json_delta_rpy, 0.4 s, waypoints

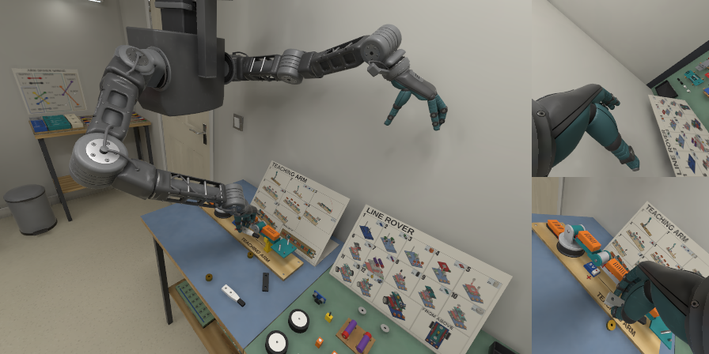R 369 -107 979, -1 0 -100, -4 100 0, 18, tips 16 30 124, 24 63 125, 6 64 125, -10 43 56. L 787 55 1450, 14 25 -96, -99 2 -14, 96, tips 15 12 123, 21 -106 124, 4 -106 125, -13 -107 122. Base. Camera 758 -715 1591, -41 78 -47, 86 50 10

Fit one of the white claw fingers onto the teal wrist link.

{"right": {"position": {"x": 4.9, "y": -0.2, "z": 2.2}, "rotation": {"roll": 0.0, "pitch": -0.2, "yaw": 0.0}, "grip": 0.04, "thumb": {"thumb_x": 1.3, "thumb_y": 9.3, "thumb_z": -2.3}, "index": {"index_x": -0.9, "index_y": -5.6, "index_z": -1.7}, "middle": {"middle_x": -0.5, "middle_y": -2.7, "middle_z": -1.6}, "ring": {"ring_x": 0.0, "ring_y": 0.1, "ring_z": 0.0}}, "left": {"position": {"x": 2.2, "y": -0.5, "z": 2.1}, "rotation": {"roll": -0.2, "pitch": 0.3, "yaw": -0.2}, "thumb": {"thumb_x": 0.0, "thumb_y": -0.1, "thumb_z": 0.0}, "index": {"index_x": 0.0, "index_y": 0.1, "index_z": 0.0}, "middle": {"middle_x": 0.0, "middle_y": 0.1, "middle_z": 0.0}}, "base": {"forward": 86.5, "left": -24.0, "turn_left": -0.4}}
